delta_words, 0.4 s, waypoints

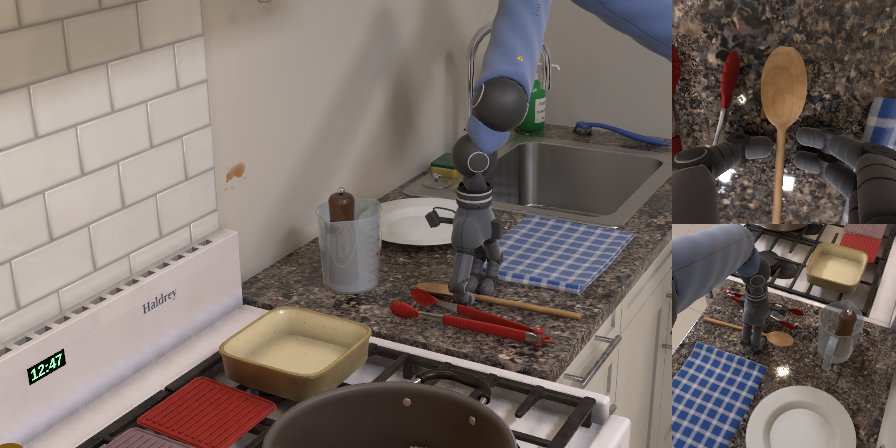R 214 787 1652, 0 100 1, 47 -1 88, 26, tips 0 -25 158, 15 23 160, -15 23 160. Camera 789, -1 36 93, 100 3 0

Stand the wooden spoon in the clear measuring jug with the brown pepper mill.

R down 4 away 1 tipaway 0 close 10t500505500i500495500m500495500
